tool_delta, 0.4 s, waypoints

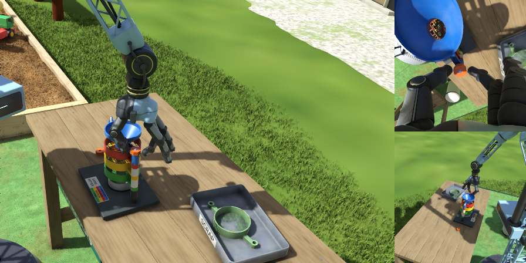R -103 667 965, 1 100 0, 100 -1 -6, 35, tips 0 -31 176, 30 102 174, 0 28 178, -30 100 174. Base. Camera 1652, 6 52 85, 99 -12 0

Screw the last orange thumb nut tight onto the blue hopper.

R500500490500500500506t500497500i500522484m500503499r500524484 B500500500
